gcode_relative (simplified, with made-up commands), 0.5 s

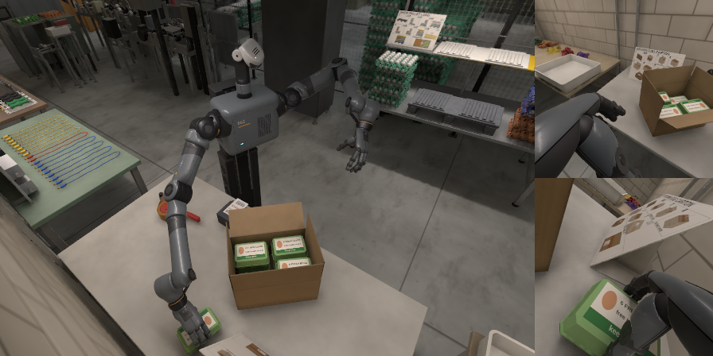R 618 -556 58, 4 0 -100, 99 16 4, 85, tips 17 -9 123, 28 93 125, 6 93 125, -17 91 121. L 478 228 410, -28 -47 -84, -94 32 13, 96, tips 17 13 122, 29 -105 124, 6 -107 125, -18 -107 121. Base. Camera 1086 -507 1154, -63 37 -68, 53 85 -4

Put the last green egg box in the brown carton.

T1 G91 G1 X8.8 Y4.9 Z70.6 A1.4 B3.1 C1.1 S70.1
T2 G91 G1 X-0.1 Y-0.3 Z0.1
